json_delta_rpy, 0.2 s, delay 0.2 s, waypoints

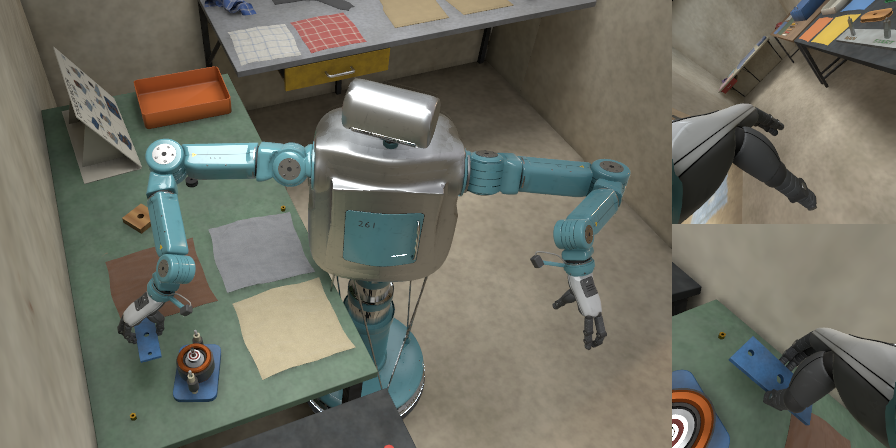R 386 -576 141, 1 0 -100, 37 -93 0, 44, tips 15 17 124, 21 76 125, 4 76 125. L 400 430 282, 0 0 -100, -88 -47 0, 96, tips 15 12 123, 21 -106 124, 4 -106 125. Base. Camera 1261 -132 1512, -68 1 -73, -3 100 3

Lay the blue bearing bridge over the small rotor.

{"right": {"position": {"x": 12.7, "y": 47.5, "z": 20.1}, "rotation": {"roll": 0.1, "pitch": 0.0, "yaw": -11.4}, "grip": 0.30, "thumb": {"thumb_x": 3.8, "thumb_y": 38.9, "thumb_z": -13.1}, "index": {"index_x": -0.6, "index_y": -25.1, "index_z": -7.0}, "middle": {"middle_x": 0.5, "middle_y": -12.8, "middle_z": -3.6}}, "left": {"position": {"x": 0.6, "y": -0.7, "z": 0.7}, "rotation": {"roll": 0.0, "pitch": 0.1, "yaw": -0.8}}}
